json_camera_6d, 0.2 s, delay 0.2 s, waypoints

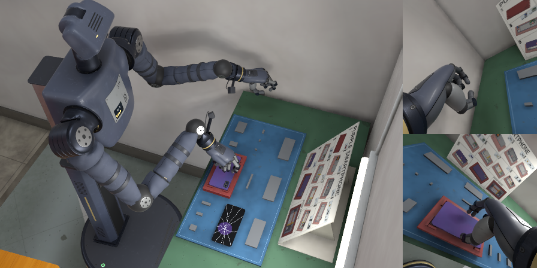R 91 123 1803, 4 63 77, 92 27 -27, 54, tips 15 12 124, 24 81 126, 6 81 125, -10 40 66, -21 39 59. L 270 -171 1923, 49 53 70, -87 30 38, 8, tips 17 -30 106, 18 -64 108, 6 -43 74, -10 -40 66, -21 -39 60. Camera 1548, -5 -63 -78
{"right": {"position": [0.091, 0.123, 1.803], "rotation": [0.382, -0.727, 0.571, 0.923, 0.272, -0.271], "gripper": 0.054, "thumb": [0.015, 0.012, 0.124], "index": [0.024, 0.081, 0.126], "middle": [0.006, 0.081, 0.125], "ring": [-0.010, 0.040, 0.066], "little": [-0.021, 0.039, 0.059]}, "left": {"position": [0.270, -0.171, 1.923], "rotation": [0.007, 0.794, -0.608, -0.873, 0.302, 0.384], "gripper": 0.008, "thumb": [0.017, -0.030, 0.106], "index": [0.018, -0.064, 0.108], "middle": [0.006, -0.043, 0.074], "ring": [-0.010, -0.040, 0.066], "little": [-0.021, -0.039, 0.060]}}

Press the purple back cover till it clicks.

{"right": {"position": [0.091, 0.122, 1.804], "rotation": [0.376, -0.732, 0.569, 0.925, 0.263, -0.274], "gripper": 0.045, "thumb": [0.015, 0.017, 0.124], "index": [0.023, 0.078, 0.126], "middle": [0.006, 0.077, 0.124], "ring": [-0.010, 0.040, 0.065], "little": [-0.020, 0.039, 0.059]}, "left": {"position": [0.270, -0.171, 1.923], "rotation": [0.007, 0.794, -0.608, -0.873, 0.302, 0.384], "gripper": 0.008, "thumb": [0.017, -0.030, 0.107], "index": [0.017, -0.064, 0.108], "middle": [0.006, -0.044, 0.073], "ring": [-0.010, -0.041, 0.066], "little": [-0.021, -0.039, 0.059]}}
